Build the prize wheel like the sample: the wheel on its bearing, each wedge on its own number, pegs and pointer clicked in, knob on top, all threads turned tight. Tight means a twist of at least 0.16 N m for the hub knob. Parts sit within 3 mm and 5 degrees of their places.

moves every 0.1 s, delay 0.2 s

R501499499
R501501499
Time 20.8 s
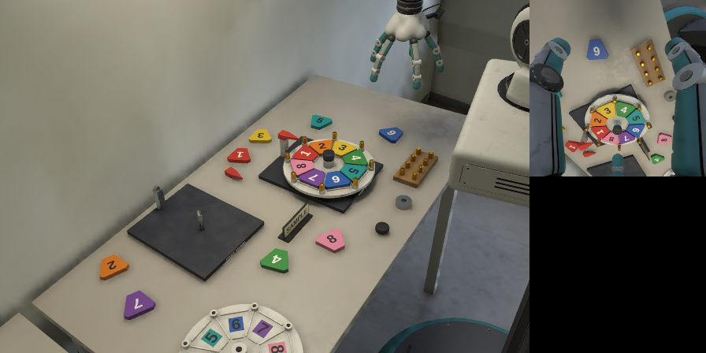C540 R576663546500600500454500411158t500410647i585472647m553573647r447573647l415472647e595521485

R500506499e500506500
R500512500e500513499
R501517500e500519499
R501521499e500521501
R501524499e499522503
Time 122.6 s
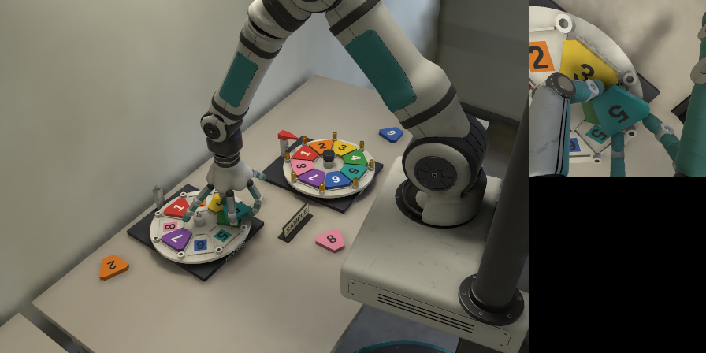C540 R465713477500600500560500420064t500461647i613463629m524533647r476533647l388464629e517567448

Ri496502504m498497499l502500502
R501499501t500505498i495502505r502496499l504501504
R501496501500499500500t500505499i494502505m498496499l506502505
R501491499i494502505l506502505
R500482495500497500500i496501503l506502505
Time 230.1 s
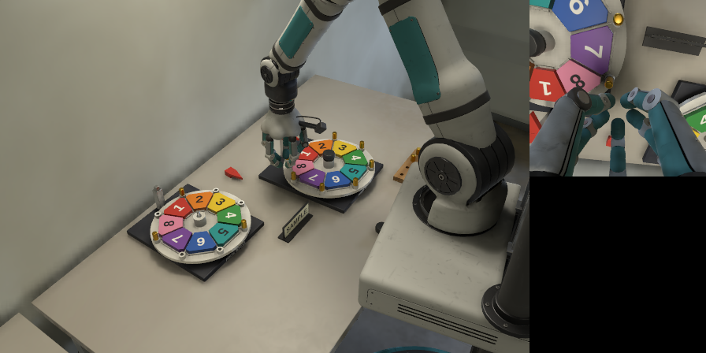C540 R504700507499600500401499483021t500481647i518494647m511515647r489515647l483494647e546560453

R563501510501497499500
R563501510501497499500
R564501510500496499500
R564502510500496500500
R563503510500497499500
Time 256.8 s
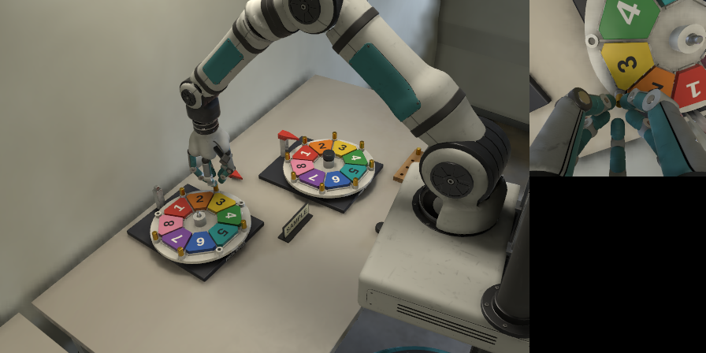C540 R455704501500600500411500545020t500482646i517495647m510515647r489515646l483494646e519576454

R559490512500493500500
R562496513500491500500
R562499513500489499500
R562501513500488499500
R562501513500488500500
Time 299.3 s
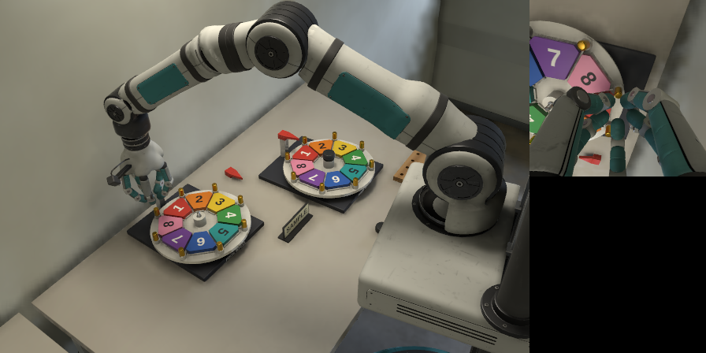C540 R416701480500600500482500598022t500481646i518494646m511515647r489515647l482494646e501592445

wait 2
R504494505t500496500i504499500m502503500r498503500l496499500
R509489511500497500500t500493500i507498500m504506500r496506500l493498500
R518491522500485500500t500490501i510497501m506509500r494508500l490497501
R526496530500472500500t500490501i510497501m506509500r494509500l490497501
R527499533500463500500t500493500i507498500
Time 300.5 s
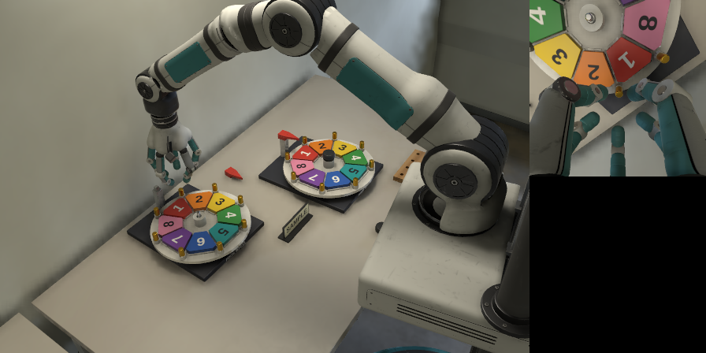C540 R433699500500600500416500554048t500468646i530491647m519526647r482526647l469490647e510586454

R524507529500455500500
R523507528500455500500
R523508528501454500500
R523509528501454500500
R523513528500457500500
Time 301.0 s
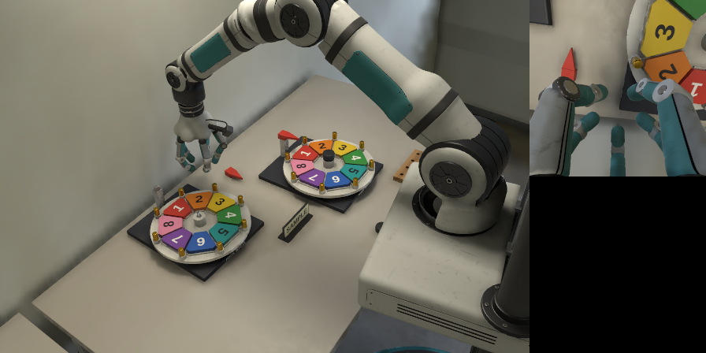C540 R446703515500600499404500471048t500468646i530490647m519526647r481526647l469490647e515587462

R524518529500460500500
R520520524500470500500
R512517513500484500500
R505512505501494500500
R502504501
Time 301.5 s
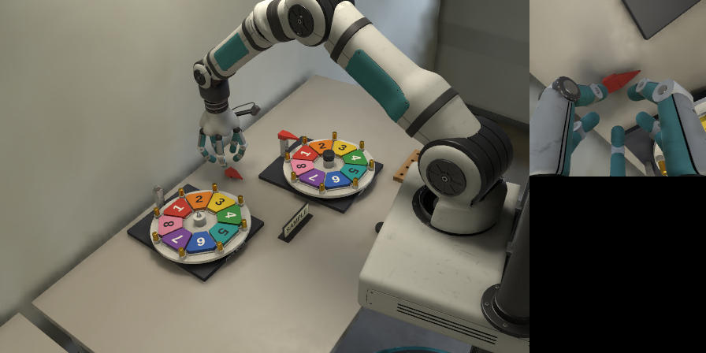C540 R458712529500600499445499416048t500468646i530490647m519526647r481526647l469490647e517593470

hold
hold
hold
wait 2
R500499498
hold
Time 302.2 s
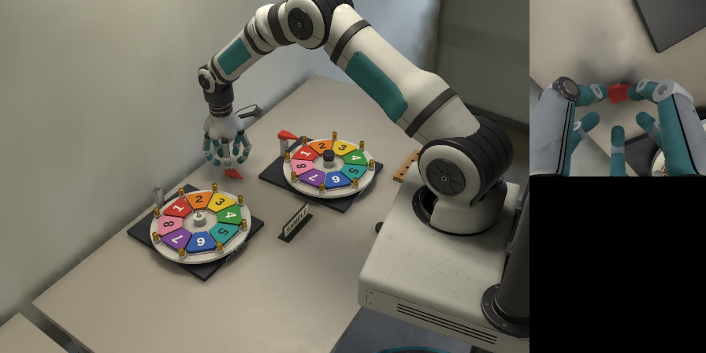C540 R458715530500600500447500415048t500468646i530490647m519526647r481526647l469490647e517593470

hold
hold
R501504500
R502510501
R502518502
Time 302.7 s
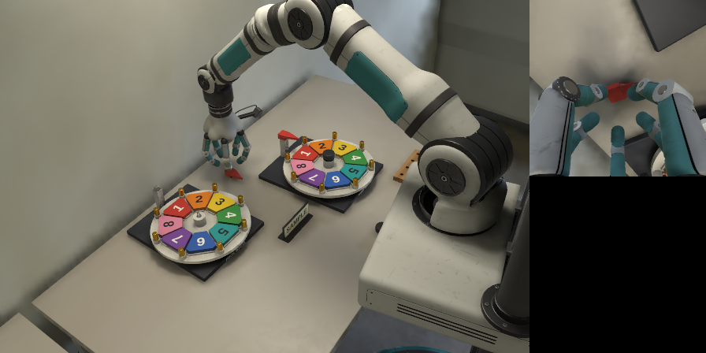C540 R458715530500600500447500415048t500468646i530490647m519526647r481526647l469490647e517594470

R501523502
R501520500
R501512499
R501505499
hold
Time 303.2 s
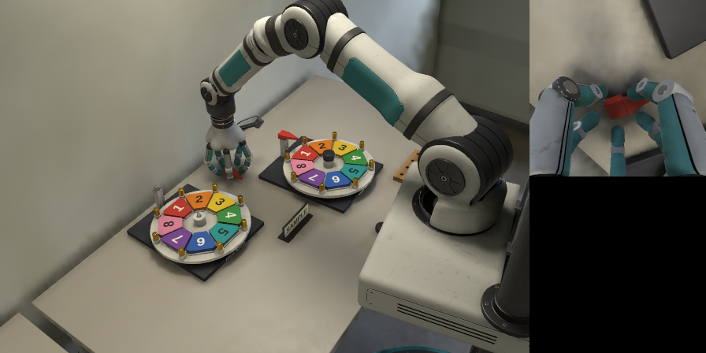C540 R459725530500600500447500415048t500468646i530490647m519526647r481526647l469490647e515600473

hold
R501499500500501500500t500501500i498500500m499498500r501498500l503501500
Rt500505500i495501500m497496500r503496500l506502500
Rm497496500r503496500
R501499499500501501500t500505500i495502500m497496500r503496500l506502500
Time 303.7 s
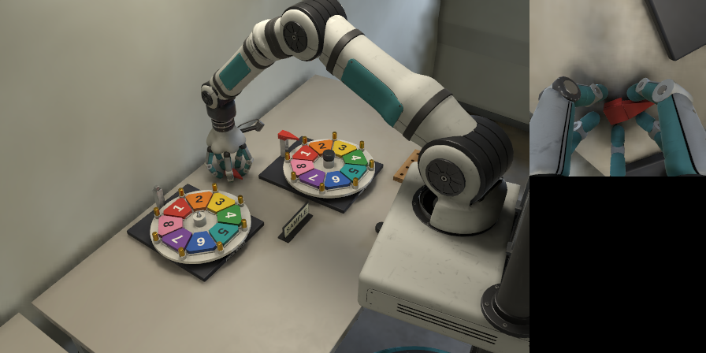C540 R459726530500600500447500415045t500469646i529491647m518524647r482524647l471491647e515600473

Rt500505500i495502500m497496500r503496500l506502499
R501499500500500500500t500505500i495502500m497496500r503496500l506502499
Rt500505500i500501500m500499500r503496500l506502500
Rt500505500i501500499r503496500l501500500
Rt500505500r503495500l500500499
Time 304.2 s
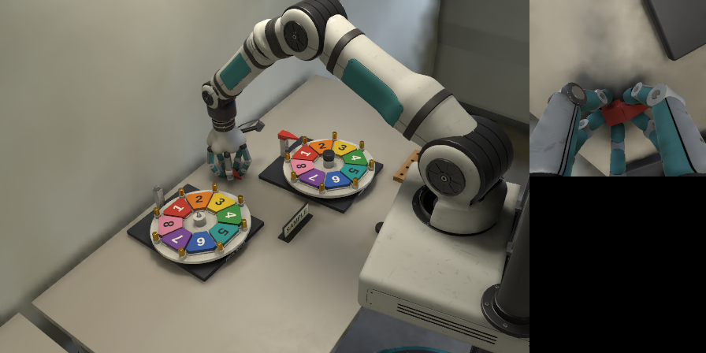C540 R459726530500600500446500416032t500477647i524492647m515521648r487519647l478493647e515600473

Rt500505500r503495500
Rt500505500r500499499
Rt500507496i489504495m492490494r507490493l512504494
Rt500514491i478507489m486481488r514481486l522507488
Rt500520486i472509483m481474481r518474479l529509481
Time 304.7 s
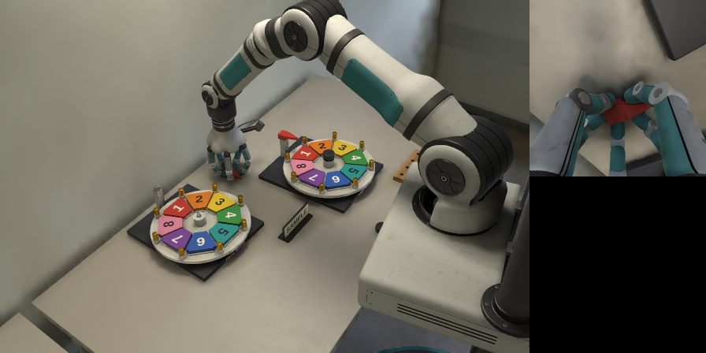C540 R459726530500600500446500416026t500482647i524492646m515521647r488516647l479493646e515600473

Ri475510484m484475482r517475480l528509482
R501498499t500519488m485476483
R501494499i477511485
R500490500500499500500r515475480
R500485500
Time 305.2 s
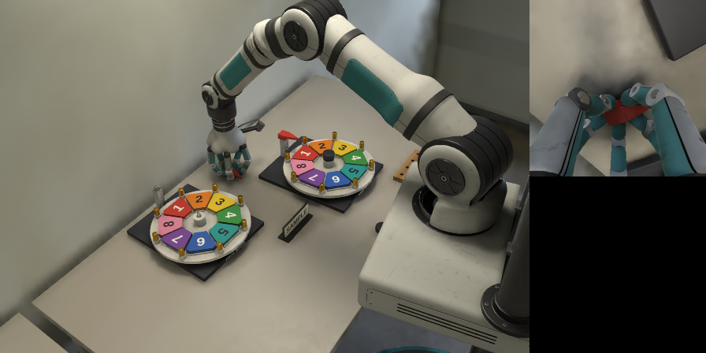C540 R459725530500600500446500416022t500483646i521491645m512519646r490515646l481494645e515599473

R499480498
R494468493
R486457487500499500500i478512485m486476483
R476457479500497500500
R468463471500496500500i478513485r514474480
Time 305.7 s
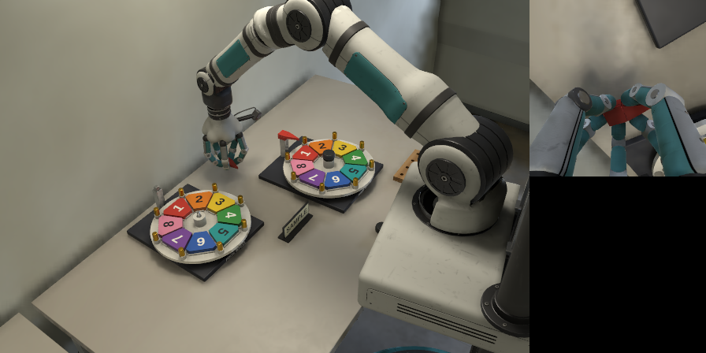C540 R455711527500600500447500415022t500483646i521491645m512519646r490515646l481494645e517592468

R462472466500495500500
R459479464500495500500
R458485463499495500500
R458488463499495500500
R459491464500496500500
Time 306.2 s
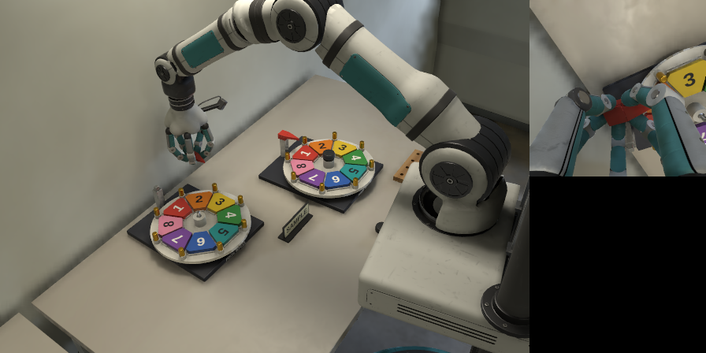C540 R433696510500600500455500411023t500483646i521492645m512519646r490515646l481494645e509590458

R463494467500497501500i478513485m487475483r514474480
R474499477500498501500
R486503487
R495503495
hold
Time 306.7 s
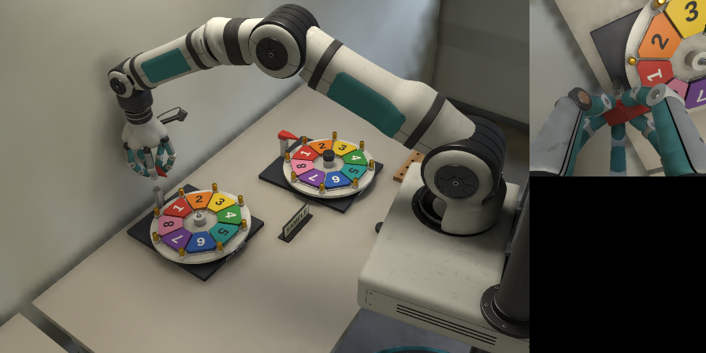C540 R415695496500600501460501408023t500483646i521492645m512519646r490515646l481494645e501597451

Ri478514485m488475483r513473480
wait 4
R502498501
Rt499519488i479515486m489474484l527510482
hold
hold
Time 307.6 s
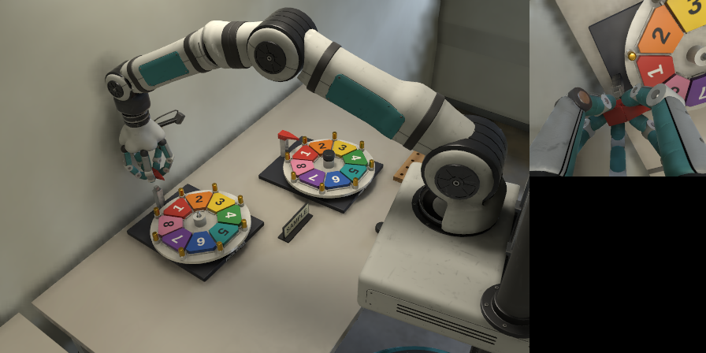C540 R415695495500600500460500408023t500483646i521492645m512519646r489515646l481494646e501597451

R503507499500499500500
R503514499500497500500
R502516499
R502514499500498500500
R502511499
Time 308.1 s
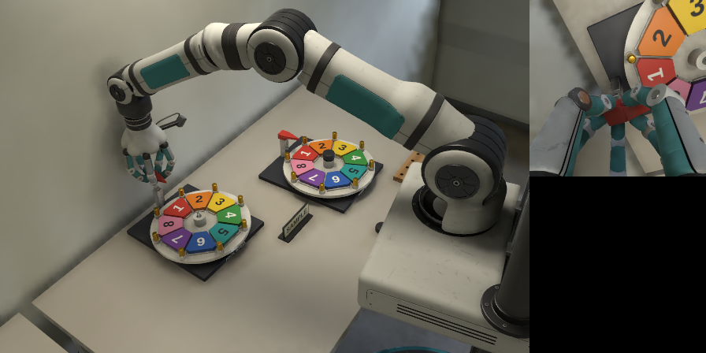C540 R416699495500600500462500407023t500483646i521492645m512519646r490515646l481494645e500599452

R501507500
R501504501
R502504501
R502504500t499519488i479516485m490473483r512473480l527510482
R501503500
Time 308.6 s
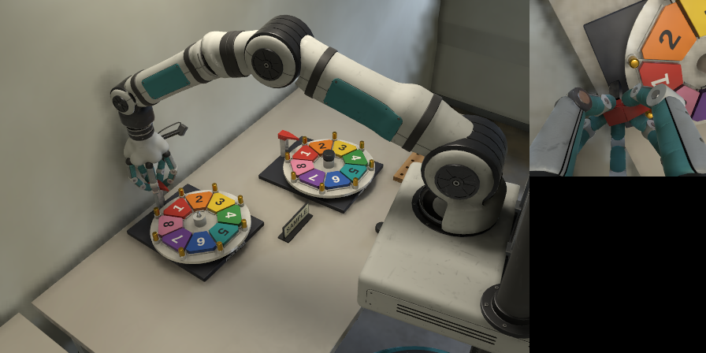C540 R416704495500600500463500407023t500483646i521492645m512519646r490515646l481494645e499601452

R501501500
hold
hold
R501504500
R501510500
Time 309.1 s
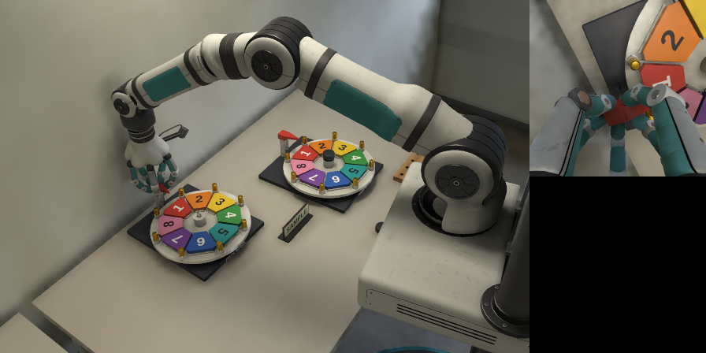C540 R416706495500600500463500407023t500483646i522492645m512519646r489515646l481494645e499602452

R501513500
R501516500t500518488i475509484m484476482r517476481l527508482
R501516500
hold
R502511499
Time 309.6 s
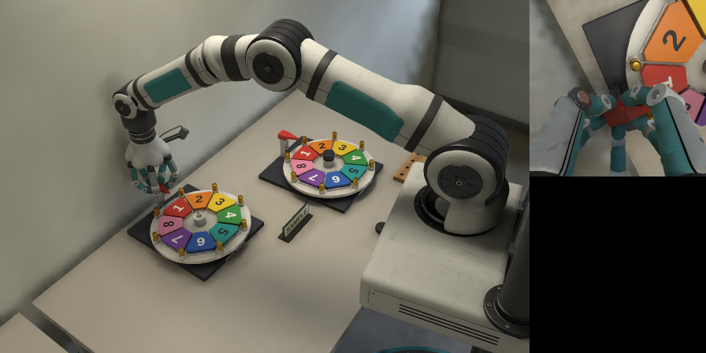C540 R416707495499600501463500407022t500483645i520491644m511519645r491515645l482494645e499603453

R502507499
R502503499
R502500499
hold
hold
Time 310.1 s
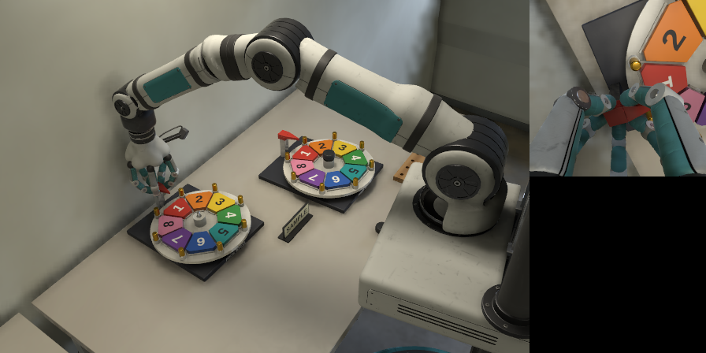C540 R416707495500600500463500407022t500483645i520490644m511519645r491515645l482494645e499602452

R502498500500500500500
hold
hold
hold
R501499500t500511494i485507492m491485491r510485490l517506491
R501500500t500502499i497501499m498497499r502497499l503501499
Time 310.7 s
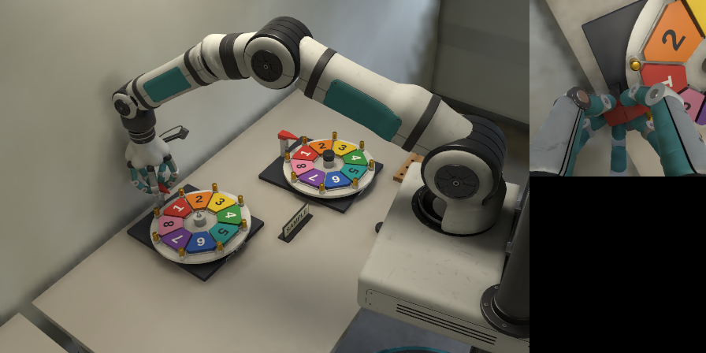C540 R416706495500600501463500407022t500483645i520490644m511519645r491515646l481494645e499601452

Rt500499500i501500500m500501500r500501500l499500500
hold
R501501500t500500499i500500499m500500499r500500499l500500499
Rt500499499i500500499m501500499r500500499l500500499
Rt500496500i503499500m502503500r498503500l497499500
R501500500500501500500t500489500i510499500m507506500r492509500l491497500
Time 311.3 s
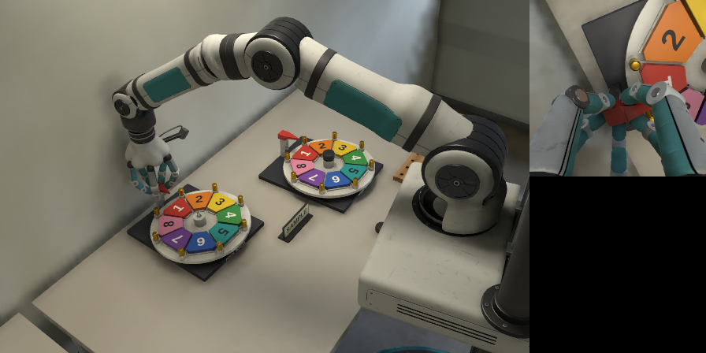C540 R416707495500600501463500407026t500481645i522489645m512521646r490517646l479493645e499602452

Rt500488501i513499501m508507501r491510500l489496501
R502497500500500500500t500492501i509500502m505504501r493507501l493498501
R502491500500499500500i503500501m502501501r497503501
R501486500i499501501m500499501
R502485500i497501500
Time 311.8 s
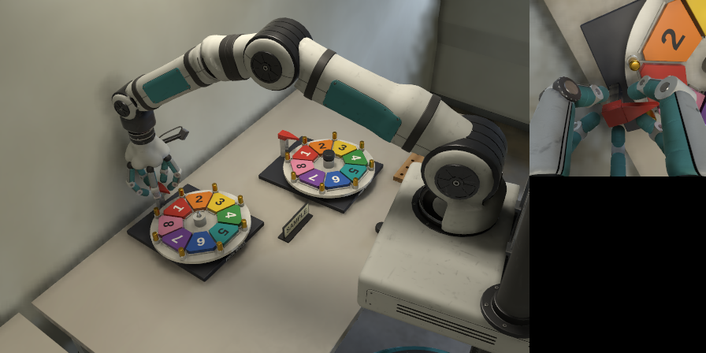C540 R416706495500600500462501407049t500468646i534489646m519528646r482526646l469490646e499601452

R505486501i497501500
R518486502i498501500
R533486502
R548488502
R558492503499501500500
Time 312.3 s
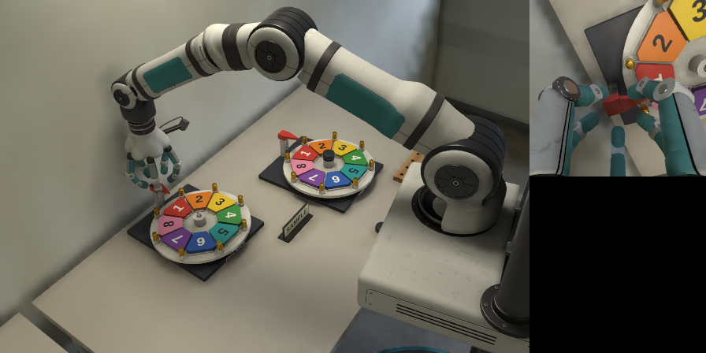C540 R421699495500600501463501407049t500468646i531490646m519527647r481526647l469490646e505591451

R562496503
R562499503500501500500
R562500502500502499500
R562500502
R561501503500501499500
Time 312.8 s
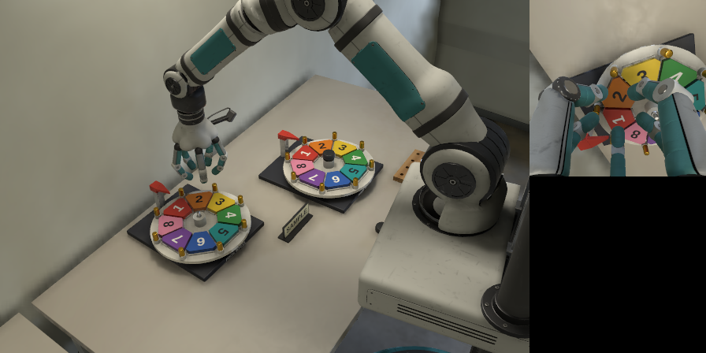C540 R453696495499600500461500408048t500468646i530490646m519526647r481526647l469490646e523571449

R561501503500502500500
R562500503
R562500503500501499500
R561501502500501499500
R561501502500502499500
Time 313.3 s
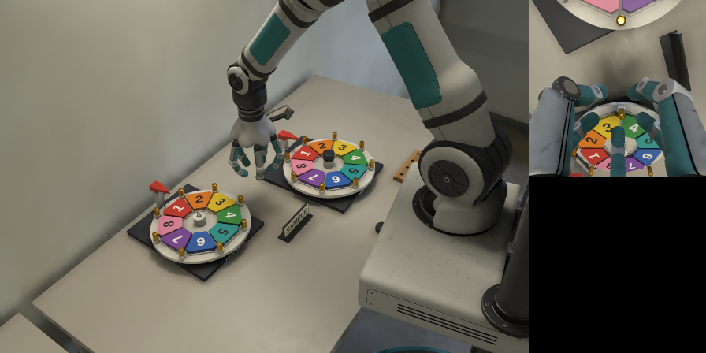C540 R487697496499600500459500409048t500468646i530490646m519526647r481526647l469490646e540560447

R561500503
R561501503500501499500
R562502502500502499500
R561502502
R558504503
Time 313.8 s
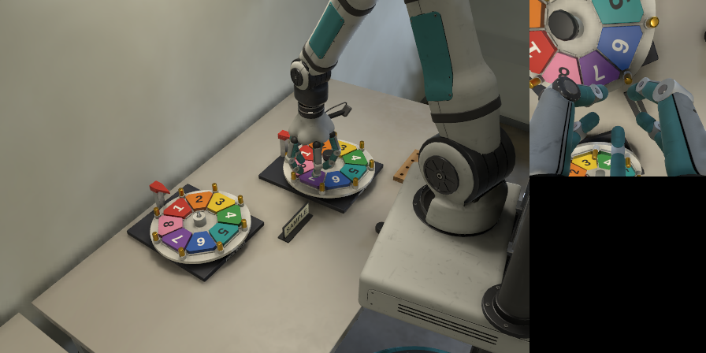C540 R520698496500600500456500410048t500468646i530490646m519526647r481526647l469490646e555554443

R552506503
R537508502
R521508501
R509505501
R503501500500501500500
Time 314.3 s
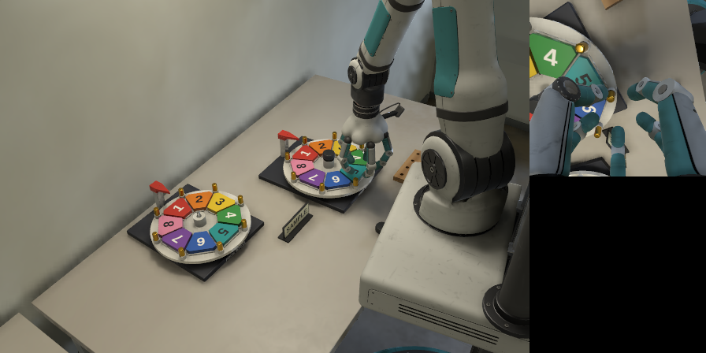C540 R547701496500600500455500411048t500468646i530490646m519526647r481526647l469490646e563553444

hold
hold
hold
hold
R499500500
hold
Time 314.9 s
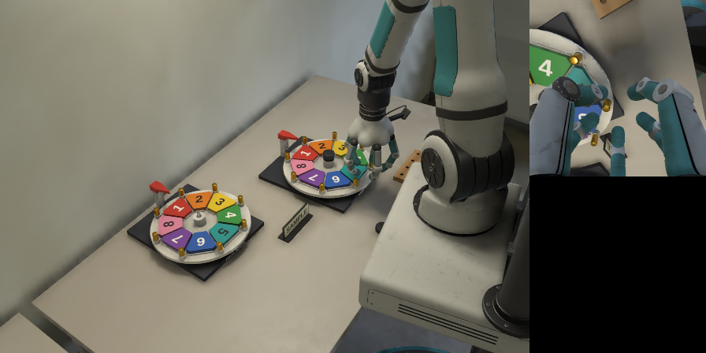C540 R548702496500600500455500411048t500468646i530490646m519526647r481526647l469490646e563553444

hold
R500500500
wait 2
B498503500
B492510500
B483521500
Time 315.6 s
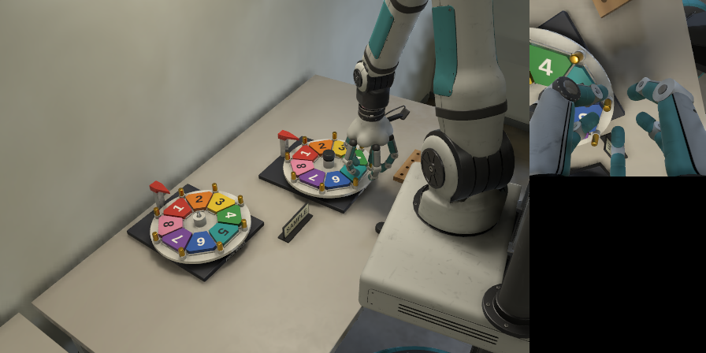C540 R548702496500600500455500411048t500468646i530490646m519526647r481526647l469490646e563553444

B476530499
B472535499
B472535500
B475531500
B481523500
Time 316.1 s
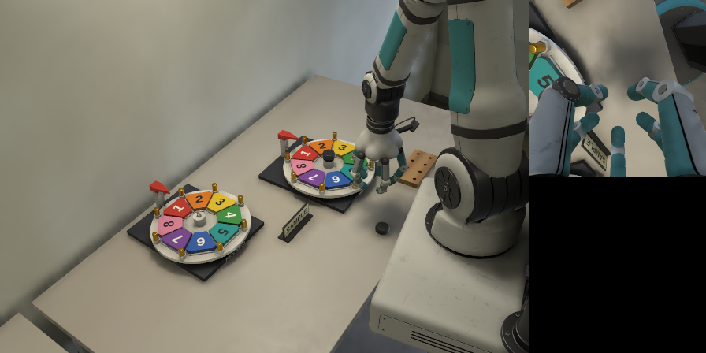C540 R551702478500600500454500411048t500468646i530490646m519526647r481526647l469490646e567553424

B490513500
hold
hold
hold
hold
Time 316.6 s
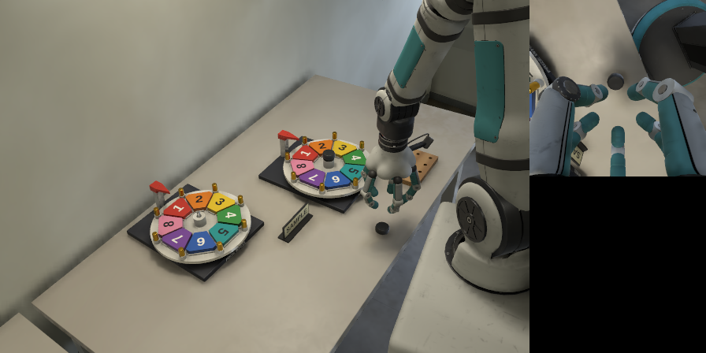C540 R554702467500600500454500411048t500468646i530490646m519526647r481526647l469490646e569553416

hold
hold
hold
hold
R500503500
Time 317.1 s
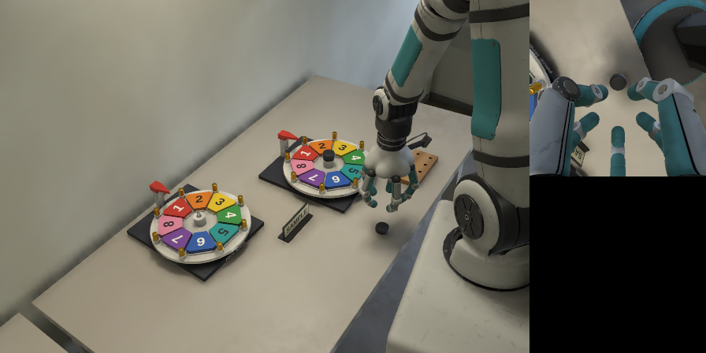C540 R553702468500600500455500411048t500468646i530490646m519526647r481526647l469490646e569553416

R500509499
R500519499
R499527499
R499524499
R500516499500499500500
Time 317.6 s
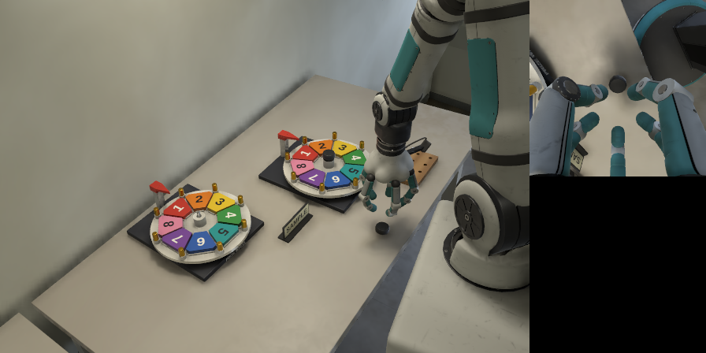C540 R553708467500600500454500411048t500468646i530490646m519526647r481526647l469490646e566557424

R501507499
hold
hold
hold
R501504500i499500500m499498499r501498500l501500500
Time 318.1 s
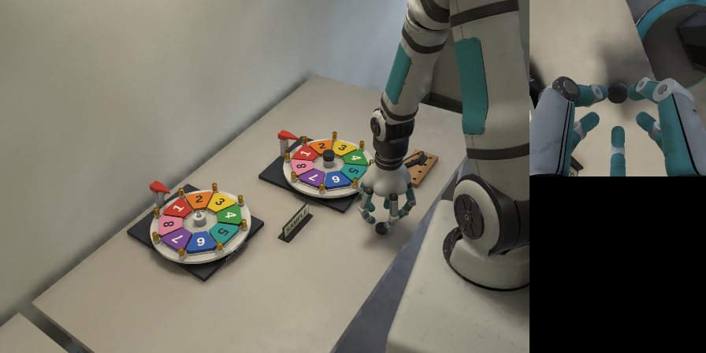C540 R553715467500600500455500411048t500468646i530490646m519526647r481526647l469490646e565559428

R501511501r501499500
R501518501t500505498i492503497m494492496r505492497l508502497
R501523500t500500501i499500500m500499500r500499500l500500501
R501520500t500501500i498501499m499499500r501498499l501501500
R501513500t500508497i489504496m494491496r507491495l511504496
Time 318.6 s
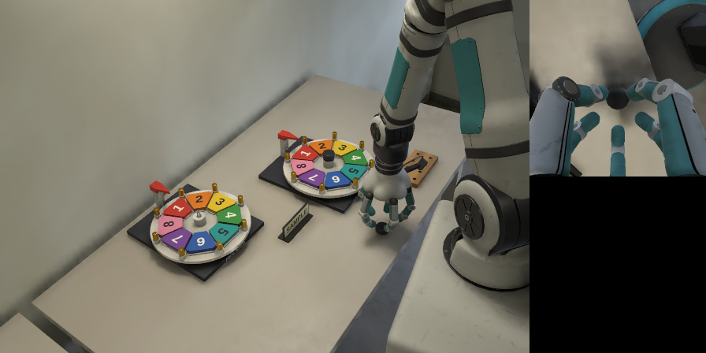C540 R553721468500600500455500411040t500470645i527491645m516522645r484522645l473491645e563564435

R501506499t500501500i501500501m501501501r499501501l500500501
R500501499t500503499i496501499m498496499r502497499l505501499
Rt500496502i506498503m504506503r496506503l495498502
Rm503504502r497504502
Rt500498502i502499502m501502502r499502502l499500502
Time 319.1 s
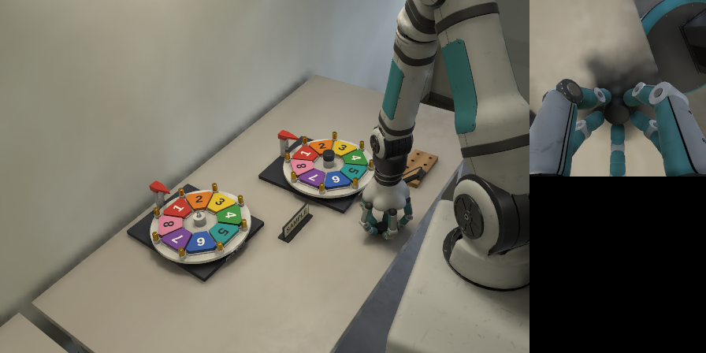C540 R553726468500600500455500411035t500473645i524492645m515520645r485520645l476492645e562566438

R501499500500501500500t500503501i496501501m498497501r502497501l503501501
Rt500505500i495502500m497496500r503496500
Rt500506500i494502500m496495500r503495500l506502500
R500500499t500505500i494502500m496495500r503495500l506502500
Rt500505500i494502500m497495500r503496500l506502500
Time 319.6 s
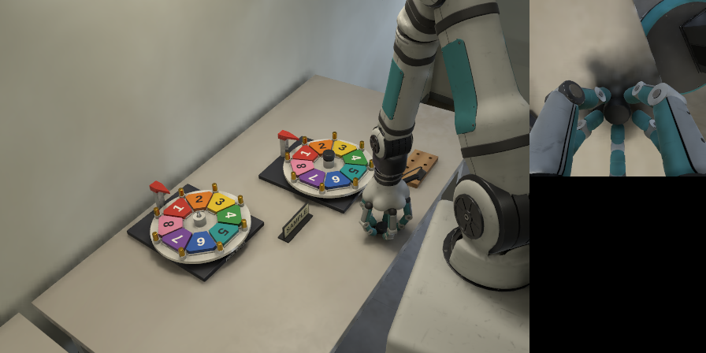C540 R553726468500600500455500411034t500475647i524492647m515520647r485520647l476492647e562566438

Rt500502499i497501498m498498498r502498498l503501498
Rt500505497i491503495m495493495r505494496l509503495
Rt500509495i485505492m491489492r508489493l515504492
Rt500511494i483505491m490487492r509487492l517505491
R501498500
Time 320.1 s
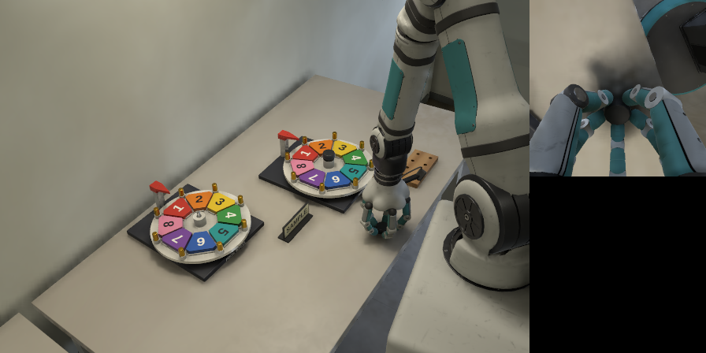C540 R553726468500600500454500411028t500477647i521493647m513517647r487518647l478493647e562566439

R501494500
R500490499
R499483499
R495476500501499500500
R483466500500497500500
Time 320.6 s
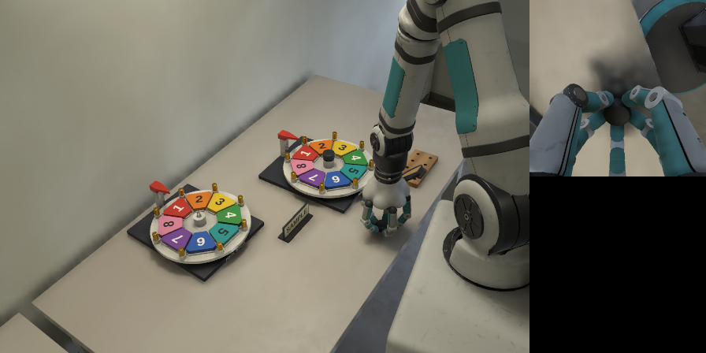C540 R553723468500600500454500411027t500478646i521494647m512517646r487517646l479494647e563563435

R468459500500494500500
R454463501500488500500
R444473501500482500500
R439482501499479500500
R438488501499477500500i484503491r510489492l517504491
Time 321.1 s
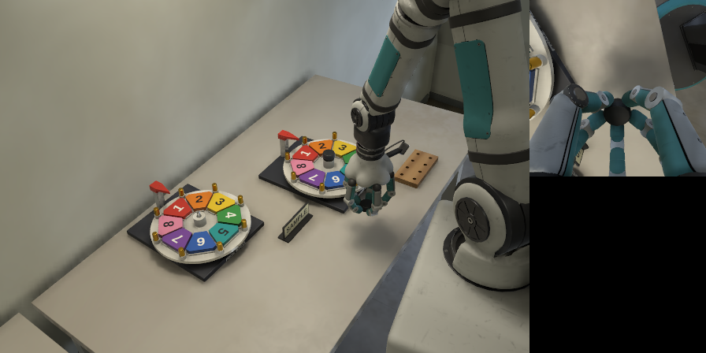C540 R537704469500600501468501405027t500478646i521494647m512517646r487517646l479494647e560556419

R437492501500476501500
R437494501500476501500
R437494501499476501500
R437494502499476501500
R437494502500476501500
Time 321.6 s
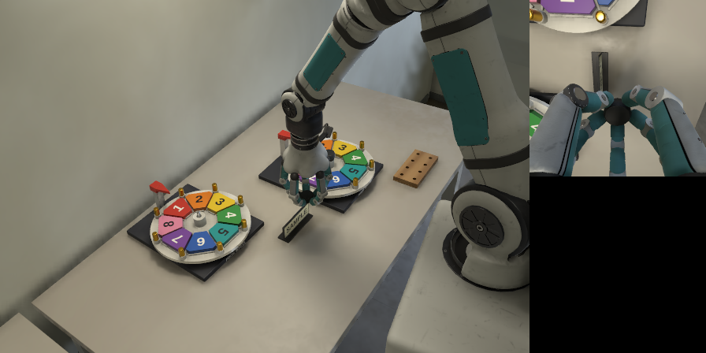C540 R502699470501600500511500401026t500478646i521493646m513517646r488517646l479494647e545561420

R438494501500476501500
R438494501500476501500r509489493l517503492
R438495501500477501500
R440497501500482501500
R445499501500488501500
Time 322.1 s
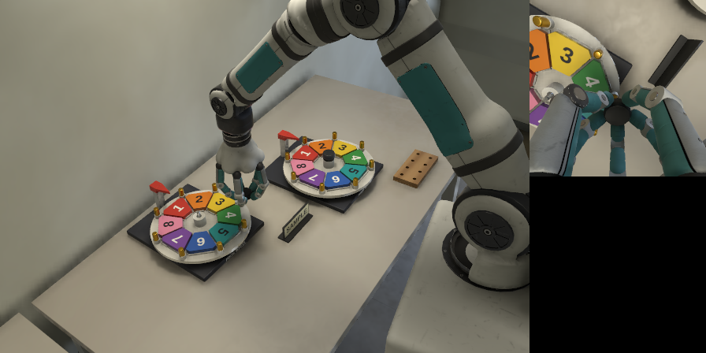C540 R466696472501600500555500416026t500478646i521493646m513517646r488517646l479493647e528572423

R461502501500494501500
R478505500500498501500
R492503500
hold
R501499501
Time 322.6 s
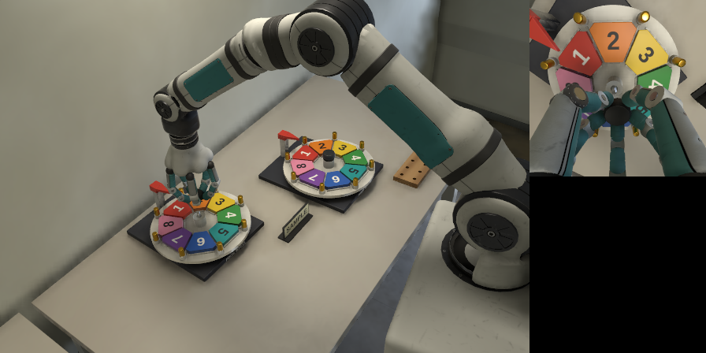C540 R444697473501600500568499426026t500478646i521493646m513517646r487517646l479493647e518583425

R501499501
R501500500m490489493l517502491
R501507500
R501514500
R501516501
